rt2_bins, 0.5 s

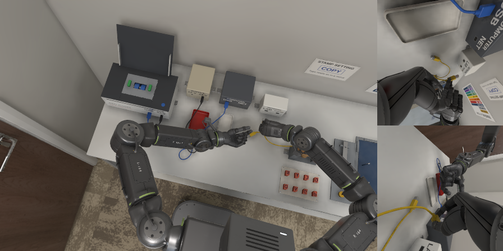R 549 -92 98, 57 18 -80, -26 97 3, 4, tips 13 28 104, 15 50 105, 5 38 53, -8 36 47, -18 35 43. L 505 -25 128, 49 -79 37, 1 43 90, 13, tips 13 -21 104, 12 -57 106, 6 -37 62, -9 -34 56, -18 -33 50. Base. Camera 140 138 1159, 30 7 -95, 24 -97 1

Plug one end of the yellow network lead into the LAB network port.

0 161 122 93 137 137 96 255 128 130 127 128 126 127 128 128 128 128 128 128 128 128 128 128 128 128 128 128 128 213 128 128 128 128 128 128 128 128 128 128 128 128 128 128 128 128 128 128
